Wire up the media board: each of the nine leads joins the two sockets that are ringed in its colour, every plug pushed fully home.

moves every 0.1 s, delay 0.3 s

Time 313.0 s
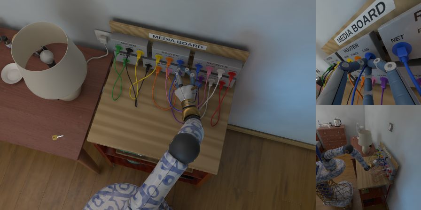C571 R528825405482501598550586508004t500490646i505503643m489506647e524755306

R500500505t500500501i499500500m501500500
R499500501t500499500i501500500m499500500
R499500498t500498500i502501500m498501500
R499500496t500497500i503501500m498501500
R500500494t500497500i503502500m497502500
R504500491t500493500i507504502m495503500
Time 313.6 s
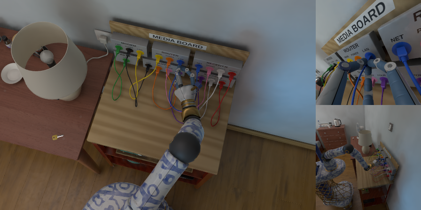C571 R528825405483500599550586508005t500489647i505504644m488506647e524754306

R507500487i508505502
R508500484i507504502
R508499482i505503502e502495495
R505500481i504502502
R502500482i502501501
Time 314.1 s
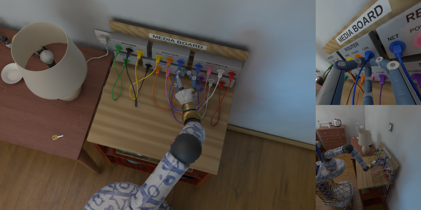C571 R529825401484501599550586508018t500482647i512507645m484509647e525753304

R501500488
hold
hold
hold
hold
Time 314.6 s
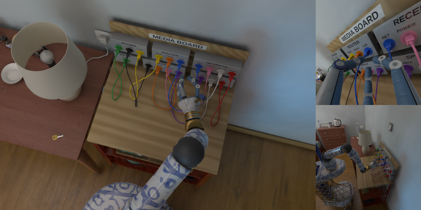C571 R531825392484501599550586508024t500480647i517510647m482510647e526751301

hold
hold
hold
hold
hold
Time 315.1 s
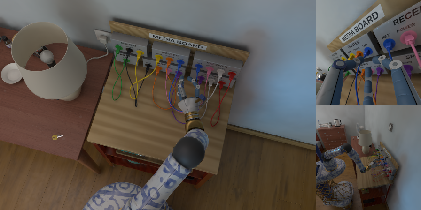C571 R531825392484501599550586508024t500480647i517510647m482510647e526751301

hold
R496486490t500498500i502501500m499501500
R492472479t500492500i507504500m494504500
R488464472t500487500i511506500m489507500
R487463470t500485500i514508500m486508500
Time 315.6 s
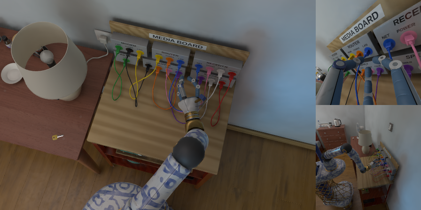C571 R531825392484501599550586508024t500480647i517510647m482510647e526751301

R486465468i510506500
R486468467
R487474470t500498500
R489481476
R494490486
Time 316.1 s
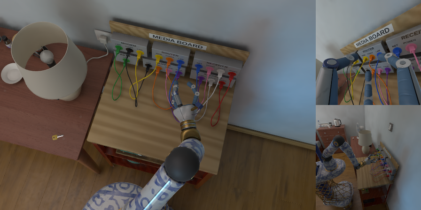C571 R525806376484501599550586507056t500464647i531518647m469518647e520733289

hold
hold
hold
hold
hold
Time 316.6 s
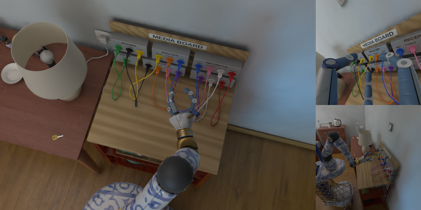C571 R522800368484501599550586508059t500463647i532519647m467519647e515724281

hold
hold
hold
hold
hold
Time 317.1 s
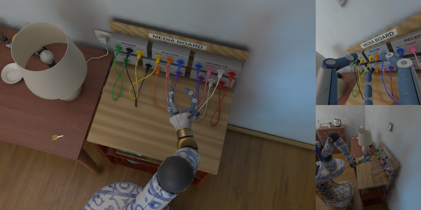C571 R522800368484500599550586508059t500463647i532519647m467519647e515724281

hold
hold
hold
hold
hold
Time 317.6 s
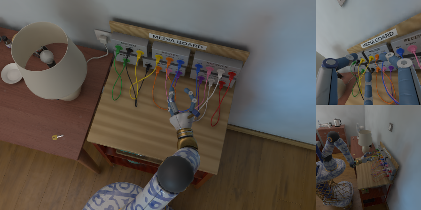C571 R522800368484500599550586508059t500463647i532519647m467519647e515724281

done
